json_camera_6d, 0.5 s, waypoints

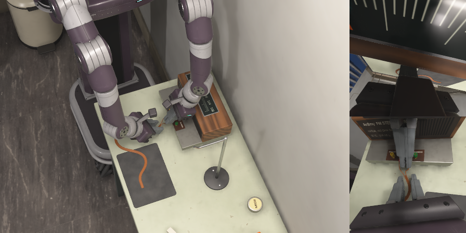R -62 36 1981, 53 2 85, 57 74 -37, 20. L -18 9 1978, -45 51 74, 34 86 -38, 3. Camera 1782, 3 -48 -88
{"right": {"position": [-0.062, 0.036, 1.981], "rotation": [0.630, -0.675, -0.383, 0.566, 0.738, -0.369], "gripper": 0.020}, "left": {"position": [-0.018, 0.009, 1.978], "rotation": [0.823, -0.080, 0.562, 0.343, 0.859, -0.380], "gripper": 0.003}}

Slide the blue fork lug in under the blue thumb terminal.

{"right": {"position": [-0.061, 0.038, 1.985], "rotation": [0.630, -0.675, -0.383, 0.564, 0.737, -0.371], "gripper": 0.000}, "left": {"position": [-0.017, 0.008, 1.978], "rotation": [0.824, -0.082, 0.560, 0.343, 0.859, -0.380], "gripper": 0.000}}
